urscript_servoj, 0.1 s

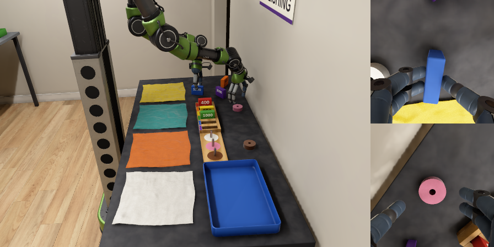R joints -21 18 55 25 -37 141, 564 -5 68, 0 0 -100, -71 -70 0, 73, tips 0 -46 145, 12 44 147, -12 45 147. L joints 10 -6 81 35 -94 59, 373 207 52, 0 0 -100, -30 -95 0, 17, tips 0 19 145, 12 -15 146, -12 -16 146. Torso joints 837. Base. Camera 274 -1376 737, 1 86 -50, 100 -4 -5
servoj([-0.3684, 0.3059, 0.9525, 0.4337, -0.6502, 2.4626]) # right
rq_move(107) # right
set_thumb([0.000, -0.046, 0.145]) # right
set_index([0.012, 0.044, 0.147]) # right
set_middle([-0.012, 0.045, 0.147]) # right
servoj([0.1710, -0.1117, 1.4154, 0.6142, -1.6476, 1.0341]) # left
rq_move(221) # left
set_thumb([0.000, 0.019, 0.145]) # left
set_index([0.012, -0.015, 0.146]) # left
set_middle([-0.012, -0.016, 0.146]) # left
set_torso([0.837])
set_base([0.000, 0.000, 0.0000])

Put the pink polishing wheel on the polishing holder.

servoj([-0.3656, 0.3666, 0.7707, 0.5391, -0.5478, 2.3391]) # right
rq_move(121) # right
set_thumb([0.000, -0.043, 0.145]) # right
set_index([0.012, 0.042, 0.147]) # right
set_middle([-0.012, 0.043, 0.147]) # right
rq_move(250) # left
set_thumb([0.000, 0.008, 0.141]) # left
set_index([0.012, -0.005, 0.143]) # left
set_middle([-0.012, -0.006, 0.142]) # left
set_base([0.000, 0.000, 0.0004])
